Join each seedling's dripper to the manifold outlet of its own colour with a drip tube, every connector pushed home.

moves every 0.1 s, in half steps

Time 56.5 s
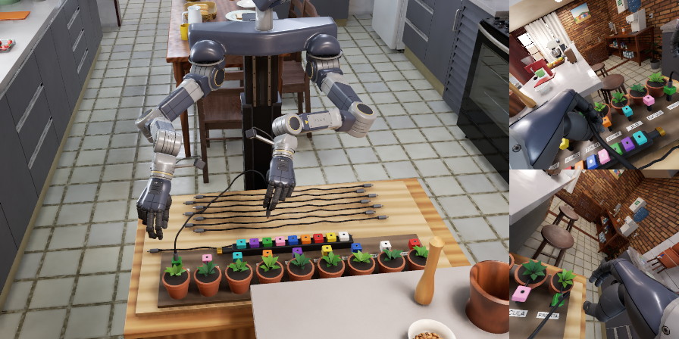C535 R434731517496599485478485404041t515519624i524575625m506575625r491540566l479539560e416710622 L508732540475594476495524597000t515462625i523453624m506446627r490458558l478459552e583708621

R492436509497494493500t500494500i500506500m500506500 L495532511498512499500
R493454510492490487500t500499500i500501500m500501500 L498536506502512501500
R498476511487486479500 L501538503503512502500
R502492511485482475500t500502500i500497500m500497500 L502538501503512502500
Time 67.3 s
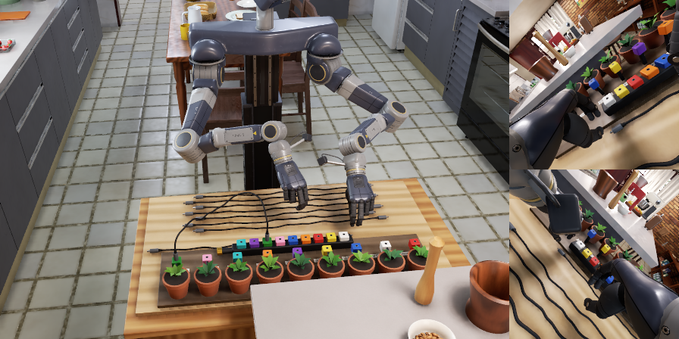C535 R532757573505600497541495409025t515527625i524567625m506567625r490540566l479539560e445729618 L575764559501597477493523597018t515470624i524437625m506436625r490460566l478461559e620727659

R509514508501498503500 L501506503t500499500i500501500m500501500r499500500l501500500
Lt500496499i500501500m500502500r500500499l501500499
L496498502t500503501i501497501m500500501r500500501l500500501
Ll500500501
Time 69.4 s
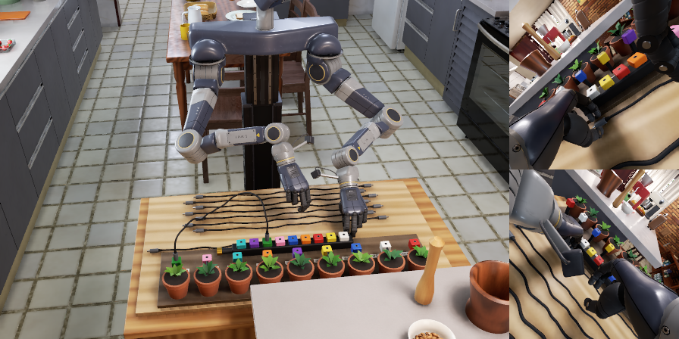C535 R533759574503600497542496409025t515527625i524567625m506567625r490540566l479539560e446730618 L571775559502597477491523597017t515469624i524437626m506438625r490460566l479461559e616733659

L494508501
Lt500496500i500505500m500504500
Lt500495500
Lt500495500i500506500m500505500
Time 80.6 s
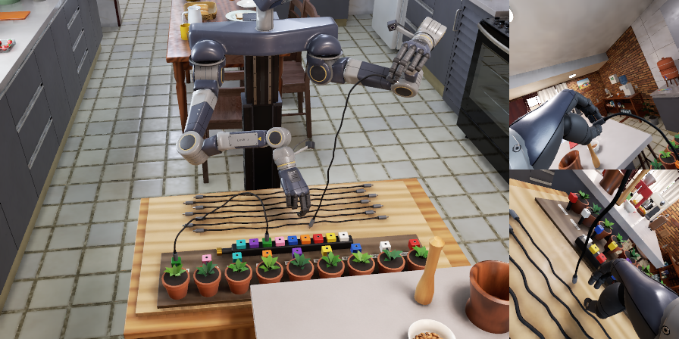C535 R534764573499600495543496410025t515527625i524567625m506567625r490540566l479539560e447732619 L591646563450566445518571568007t514465624i523443625m507442625r490457556l478458551e628691657

R545526477495500507500
R533518484
R518512491499500502500 Lt503483494i499508497m499508496
R507504497 L495498504
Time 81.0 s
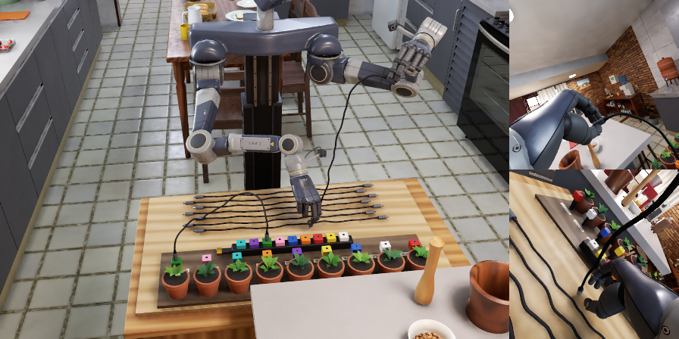C535 R541768570496600494543496410025t515527625i524567625m506567625r490540566l479539560e455729617 L591646563450566445518571568007t514465624i523443625m506442625r490457556l478458551e628691657

hold
R496498502498500499500
hold
R499498502
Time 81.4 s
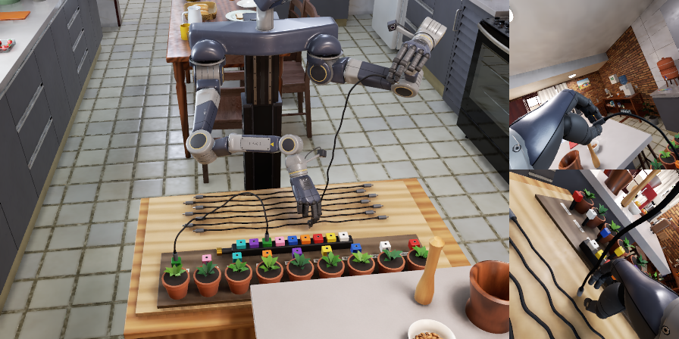C535 R541768570496600493543495410025t515527625i524567625m506567625r490540566l479539560e455730617 L591646563450566445518571568007t514465624i524443625m506442625r490457556l478458551e628691657

R499498502
hold
R499500504498500496500
R501502506495498494500
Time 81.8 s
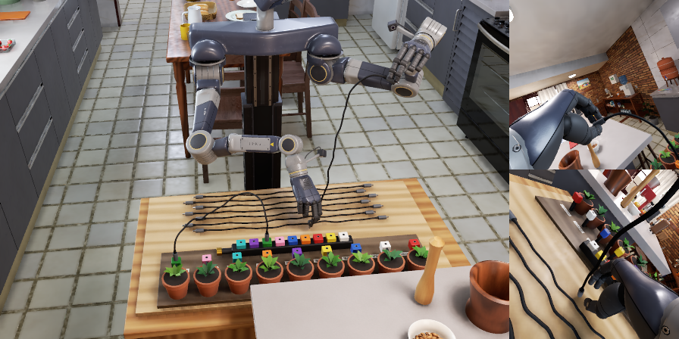C535 R541768570498600492543494410025t515527625i524567625m506567625r490540566l479539560e455730617 L591646563450566445518571568007t514465624i524443625m506442625r490457556l478458551e628691657

R505504511491498489500
R510504514488498485500t500501500i500499500m500499500
R513504513490498486500t500505499r500500499l500500499
R514504512494498491500t500502500i500498500r499500500l501500500
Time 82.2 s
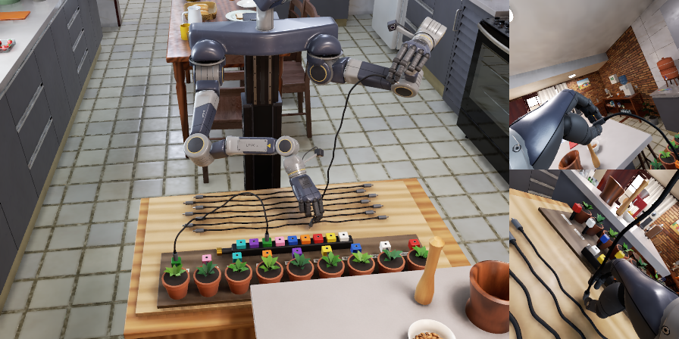C535 R544769572507599485543484411022t515529624i524566625m506566625r490540566l478539559e452734620 L591646563450566445518571568007t514465624i524443625m506442625r490457556l478458551e628691657

R510504510496498495500t500504499i500499500m500499500r500500499
R507500507t500499500r500500501
hold
R499498502
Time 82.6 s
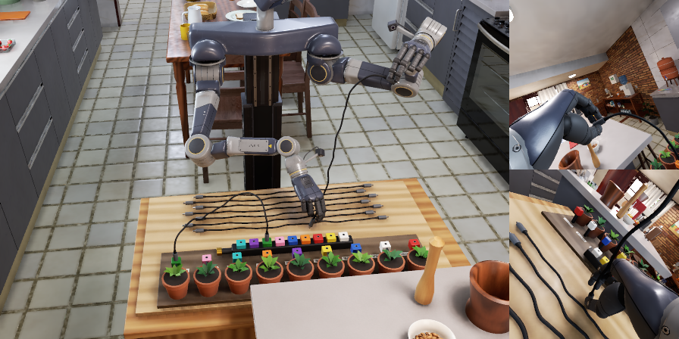C535 R546769573509598484544482412021t515530624i524566625m506565625r490540566l479539560e452736620 L591646563450566445518571568007t514465624i524443625m506442625r490457556l478458551e628691657

Rt500502500i500497500m500497500 Lt504483494
Rt500503500i500496500m500496500
Rt500503500i500496500m500496500
Rt500503500i500496500m500496500
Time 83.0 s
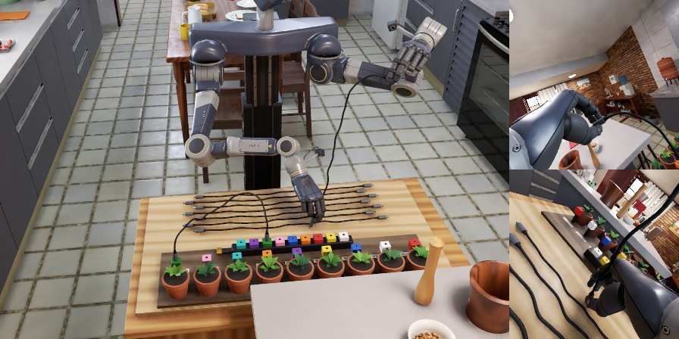C535 R546769572509598484544482412014t515532624i524561625m506561625r490540566l479539560e452736620 L591646563450566445518571568007t515465624i524443625m506443625r490457556l478458551e628691657

Rt500503500i500496500m500496500
Rt500503500i500495500m500495500
Rt500503500i500495500m500495500
Rt499503500i500495500m500495500
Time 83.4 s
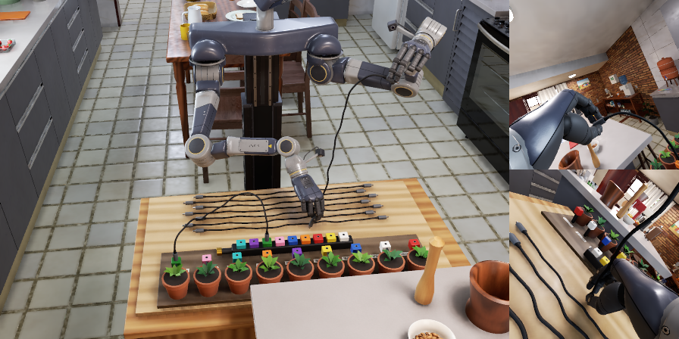C535 R546769572509598484544482412005t516536624i524556625m506555625r490540566l479539560e452735620 L591646563450566445518571568007t515465624i524443625m506443625r490457556l478458551e628691657

Rt499503500i500495500m500495500
Rt500499500i500498500m500499500
Rt500505499i499497499m500497499r500500499l500500499
Rt500509498i499497499m500495498r500500497l500500497
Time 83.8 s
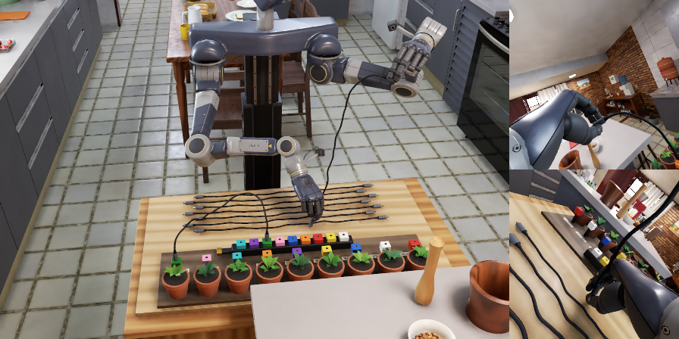C535 R546769572509598484544482412001t516536624i523551625m507554626r490540566l479539559e452735620 L591646563450566445518571568007t515465624i524443625m506443625r490457556l478458551e628691657

hold
Rr500500497l501500497
Ri500498499r500500497
Rm499494497r500500497l500500498
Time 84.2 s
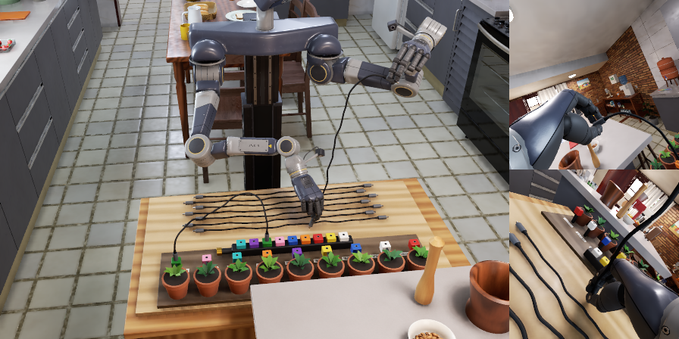C535 R546769572509598484544482412000t516538624i523550625m507554626r490540562l479539556e452735620 L591646563450566445518571568007t515465624i524443625m506443625r490457556l478458551e628691657

Rr500500497l500500498
hold
Rt500508498r500501498l500501498
hold
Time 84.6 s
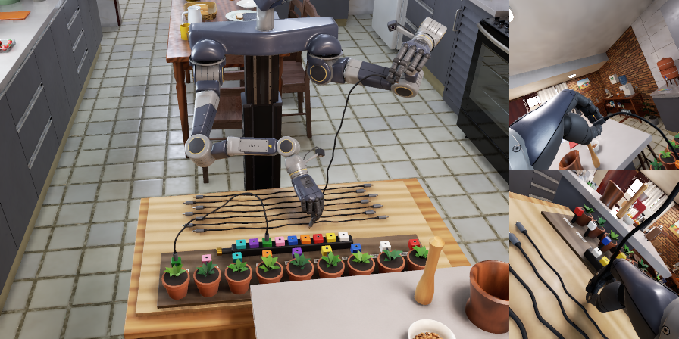C535 R546769572509598484544482412000t516538625i524550624m507554626r490540559l479540553e452735620 L591646563450566445518571568007t515465624i524443625m506443625r490457556l478458551e628691657

hold
R496492502r500501499l500501499 L502512504502500501500
R496480502 L511530505507500505500
R490462500498502499500e495484489 L524554507513500506500e508530517
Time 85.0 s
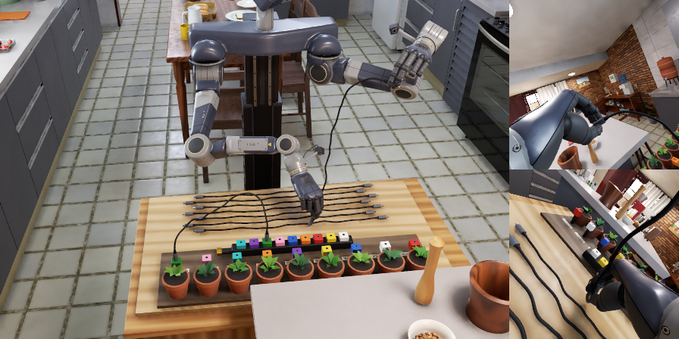C535 R545767573509598484543482412000t516538625i524550624m507554626r490541558l478541552e452735620 L593650564448567447517569571007t515465624i524443625m506443625r490457556l478458551e629693657

R482448498494502498500e486480488 L534574511516500508500e510538524
R466436494491502496500e473484494 L538586511519500511500e507548522
R453428490487504494500e462488499 L538590511519500511500e504550519
R447428488485506494500e458490501 L537592510519500511500e501548520
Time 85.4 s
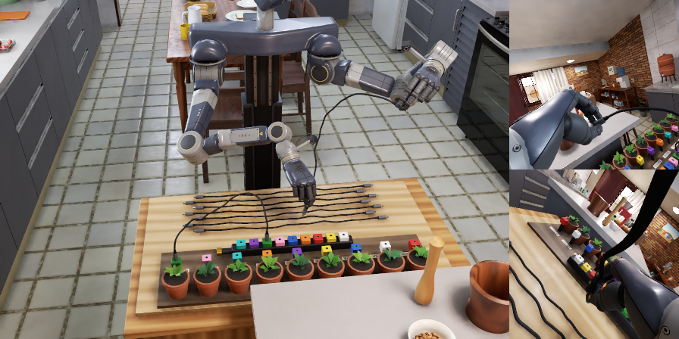C535 R538752570512596476540473412000t516538625i524550624m507554626r490541558l478541552e447732619 L601670566443569456511559580007t515465624i524443625m506443625r490457556l478458551e631703663

R446428487482506495500e460488502 L532594510521500512500e499546519
R450424488483504493500e464486500 L523596509521500512500e496546517
R457420488485504494500e471482497 L516598508522500510500e493546514
R466416489485506494500e481476492 L512600508522500510500e491544513
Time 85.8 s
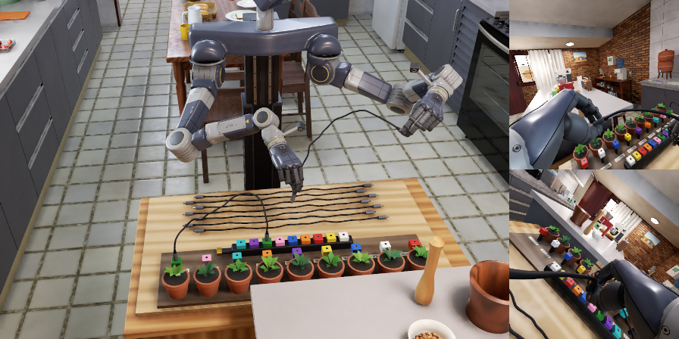C535 R529738567514593465536462415000t516538625i524550624m507554626r490541558l478541552e438729619 L606689568437570466507548587007t515465624i524443625m506443625r490457556l478458551e630714667

R475414490485506494500e489472488 L509600508523500513500e491542513
R480412491482504495500e495470487 L503602509523500513500e489542512
R481412492482504495500e496468488 L495600507522500510500e486540510
R487412491485506494500e501464484 L487598505522500510500e484538506
